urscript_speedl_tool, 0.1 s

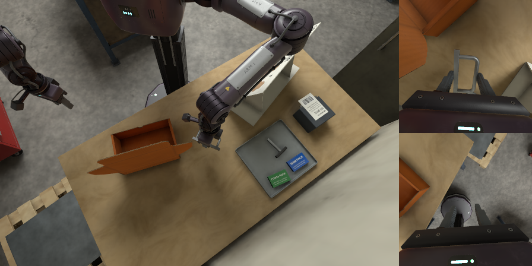R -515 714 359, 0 100 0, -95 0 32, 45. L 41 795 247, 0 100 -1, 41 1 91, 55. Base. Camera 1786, 1 95 32, 100 -1 0

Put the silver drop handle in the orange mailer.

speedl(in_tool([0.001, 0.003, 0.001, 0.00, 0.00, 0.00]), a=5) # right
rq_move(151) # right
speedl(in_tool([0.234, -0.010, -0.004, 0.01, 0.01, -0.51]), a=5) # left
rq_move(155) # left
set_base([0.000, 0.000, 0.00])
